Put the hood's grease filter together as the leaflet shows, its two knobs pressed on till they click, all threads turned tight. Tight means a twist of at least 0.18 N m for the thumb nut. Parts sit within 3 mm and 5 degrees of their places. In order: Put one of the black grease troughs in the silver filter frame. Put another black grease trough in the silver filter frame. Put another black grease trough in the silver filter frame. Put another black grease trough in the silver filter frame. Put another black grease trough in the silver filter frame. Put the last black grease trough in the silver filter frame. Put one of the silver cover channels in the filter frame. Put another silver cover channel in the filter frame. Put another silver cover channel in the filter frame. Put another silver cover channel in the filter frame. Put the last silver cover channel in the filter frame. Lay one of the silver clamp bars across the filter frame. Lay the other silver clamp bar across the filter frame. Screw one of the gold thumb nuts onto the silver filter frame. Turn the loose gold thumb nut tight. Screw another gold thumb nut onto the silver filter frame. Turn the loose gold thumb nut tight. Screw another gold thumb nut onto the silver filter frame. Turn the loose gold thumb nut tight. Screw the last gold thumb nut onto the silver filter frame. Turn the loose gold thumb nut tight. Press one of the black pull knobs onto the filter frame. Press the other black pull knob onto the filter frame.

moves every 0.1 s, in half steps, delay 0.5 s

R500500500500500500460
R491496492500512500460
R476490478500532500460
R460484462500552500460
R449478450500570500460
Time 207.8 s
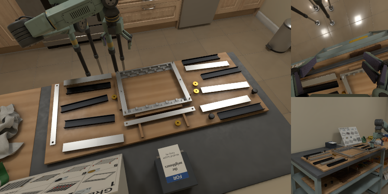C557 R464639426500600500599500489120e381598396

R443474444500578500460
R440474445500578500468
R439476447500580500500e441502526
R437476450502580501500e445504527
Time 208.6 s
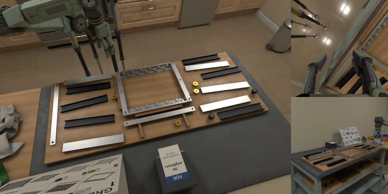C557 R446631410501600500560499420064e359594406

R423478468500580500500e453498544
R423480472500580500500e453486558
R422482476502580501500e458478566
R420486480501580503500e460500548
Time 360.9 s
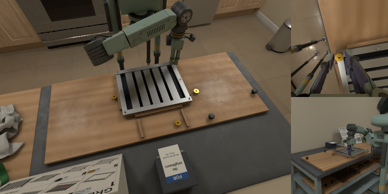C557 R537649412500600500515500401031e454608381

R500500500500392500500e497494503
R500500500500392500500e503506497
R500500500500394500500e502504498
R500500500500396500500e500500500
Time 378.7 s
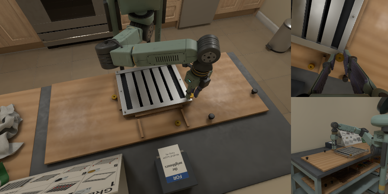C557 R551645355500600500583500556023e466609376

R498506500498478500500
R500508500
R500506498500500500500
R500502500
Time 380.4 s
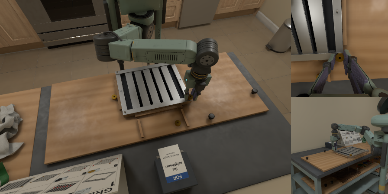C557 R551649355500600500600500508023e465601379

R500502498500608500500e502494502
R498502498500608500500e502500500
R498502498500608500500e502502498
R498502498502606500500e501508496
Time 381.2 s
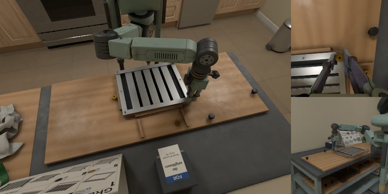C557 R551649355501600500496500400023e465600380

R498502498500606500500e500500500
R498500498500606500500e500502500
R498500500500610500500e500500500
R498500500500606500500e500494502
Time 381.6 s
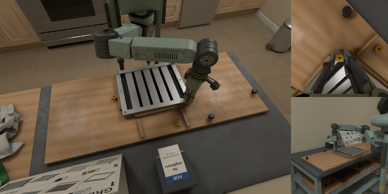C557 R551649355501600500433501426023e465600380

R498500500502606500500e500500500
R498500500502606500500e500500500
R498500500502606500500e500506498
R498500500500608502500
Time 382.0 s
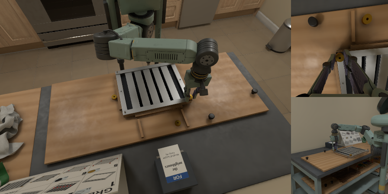C557 R551649355501600500400501497023e465600379

R498500500502600502500e502478509
R498500500502564500500
hold
hold
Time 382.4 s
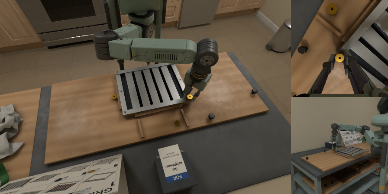C557 R551649354501600500427501569023e465600380

hold
R500500500500454500510
R500500500500410500508
R500502500500392500500
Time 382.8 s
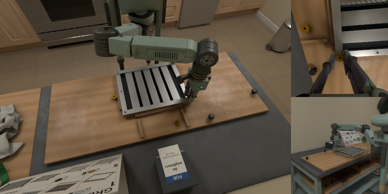C557 R551649354501600500487500599023e465597381

R500500500500388500500
R500500502500390500500e506540483
R500500500498390500500
R500502500498392500500
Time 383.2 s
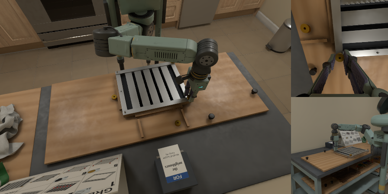C557 R551649354501600500466500594027e464600379

R500500500500390502500e502502498
R502500500500390502500
R502500500500392500500e499490504
R500502500500390498500
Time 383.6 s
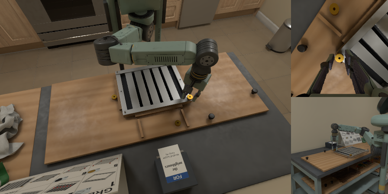C557 R551649355501600500408500540031e465608376

R498498500500392500500e498504500
R500500500500390500500e500494502
R500500500498392500500
R500500500500394500500e500494502
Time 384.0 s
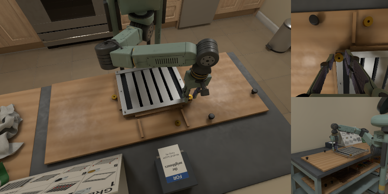C557 R551649354500600500404500470031e466609375

R500502500500390500500
R500498500500388500500e500504498
R500500500500390500500e500496502
R500500500500390500500
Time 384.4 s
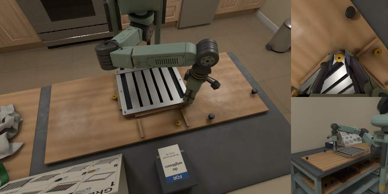C557 R551649354500600500465500406031e465609376

R500500500500394500500e500500500
R500500500500392500500e498496502
R500498500498390500500e500498500
R500500500500390500500e498496502
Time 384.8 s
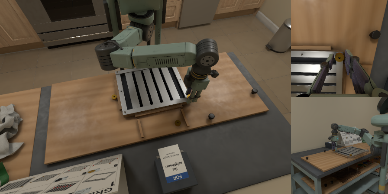C557 R551649354500600500545500411031e466609376

R500502500500390500500
R500500500500390500500e500500500
R500500500500388500500e500496502
R500498500500390500500
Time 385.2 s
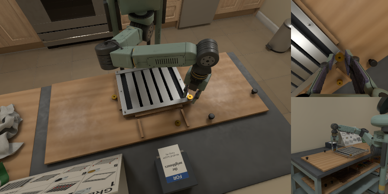C557 R551649355500600500595500470031e466609376

R500500500500406500489
R500502498500480500500
R500502500500562500500
R500500500500602500500e493464515
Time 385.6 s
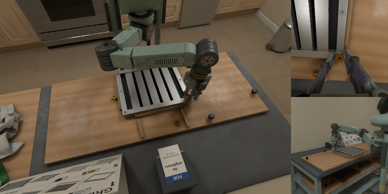C557 R551649354500600500587500549031e465609376

R500500500500610500500
R500500500500612500496
R500500500500608500500
R500498500500610500500
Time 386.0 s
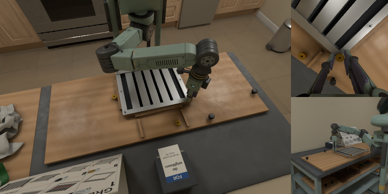C557 R551649354500600500557500582024e466612375

R500498500500608500500e501488504
R500498498500610500500
R500498498500610500500e503504497
R500498498500610500500
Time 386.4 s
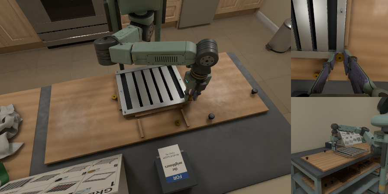C557 R551649355500600500600500507024e465602379

R500498498500610500500e501508496
R500498498500608500500
R500498498500610500500e500500500
R500498498500612500500e500500500
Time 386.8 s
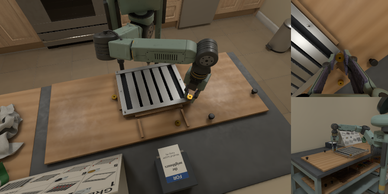C557 R551649355500600500574500433024e465600379

R500498498500610500500e500506498
R498498498500608500500e500500500
R498498498500610500500e499492504
R498498500500608500500e500498500
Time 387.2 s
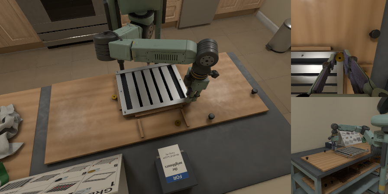C557 R551649355500600500503500400024e465600379

R498498500500610502500e502498500
R498498500500610502500e502502498
R498498500500610500500
R498498500500610500500e500498500
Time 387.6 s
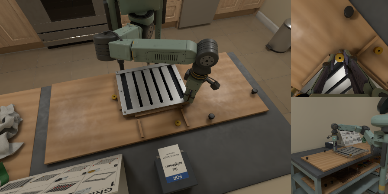C557 R551649355501600500429501430024e465600379

R498498500502608500500e500500500
R498498500502610500500e503506497
R498498502500608502500e502498500
R498498502500610502500
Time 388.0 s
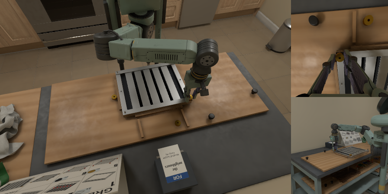C557 R551649354500600500400500494024e465601379

R498498502502602500500
R498498502502566500500
hold
hold
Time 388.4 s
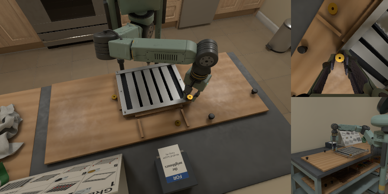C557 R551649354501600500427501568024e465600379

hold
R500498502500454500510
R500498502500410500507
R500500500500392500500
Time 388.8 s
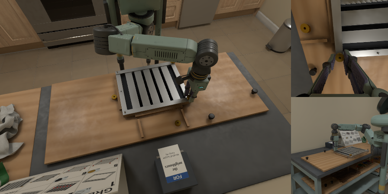C557 R551649354500600500487500599024e465595382

R500502500500390502500e504542480
R500500500500390502500
R500500500500388500500
R500500500500392500500
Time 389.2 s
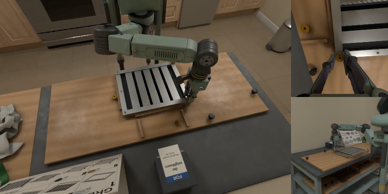C557 R551649354501600500466501594028e464598380

R500502500500392500500e501514494
R500502500500390500500e500502498
R500500500500390500500
R500500500500392500500e500500500
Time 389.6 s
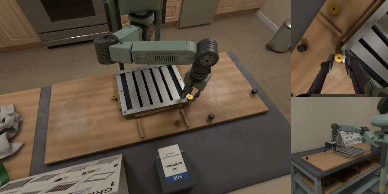C557 R551649354500600500412500548031e465605377

R500500500500392500500
R500498500498390500500e497494503
R500500500500390500500e497492503
R500500500500390500500
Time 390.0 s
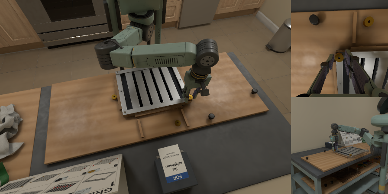C557 R551649354500600500408500460031e466610375

R502500500500390500500e500500500
R500500500500388500500e500496502
R498498500500390500500e497494503
R500500500500392500500e498498502
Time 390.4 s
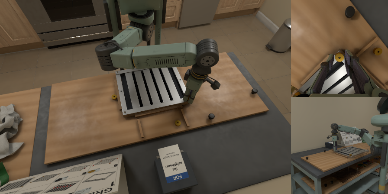C557 R551649354500600500465500406031e465608376

R500502500500392500500
R500500500500388500500e498502500
R500500500500392500500e498498502
R500498500498390500500e497492503
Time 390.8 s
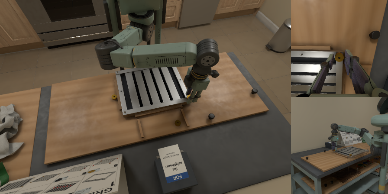C557 R551649354500600500545500411031e466609376

R502500500500390500500e500496502
R500500500500390500500
R500502500500390500500e500500500
R500502500500388500500e498496502
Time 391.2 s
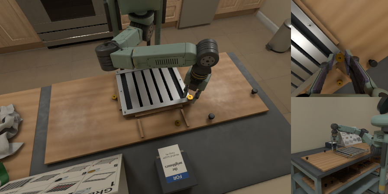C557 R551649354500600500596500471031e466609376

R500498500500406500489
R500500500500482500500
R500500500500562500500
R500498502500602500500
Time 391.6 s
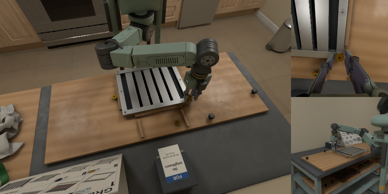C557 R551649355500600500587500549031e466609376

R500498502500610500500
R500498500500610500500
R500498500500610500500
R500498500500608500500e501484506
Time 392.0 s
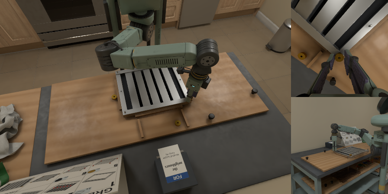C557 R551649354500600500564500577024e465608376

R500498500500610500500
R500498500500608500500e500496502
R500498500500610500500e500502500
R500498500500610500500e500506498
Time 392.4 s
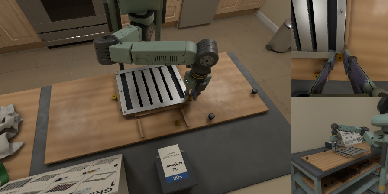C557 R551649354500600500600500508024e465601379

R500498498500610500500e500500500
R500498498500608500500e502492502
R500498498500610500500e500498500
R500498498500610500500e500500500
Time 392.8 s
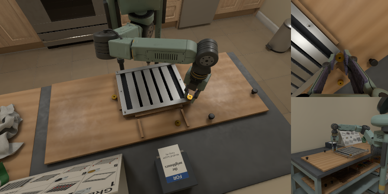C557 R551649355500600500581500441024e465600379

R498498498500610500500e500504498
R498498498500610500500
R498498498500610500500e500500500
R498498500500610500500e500500500
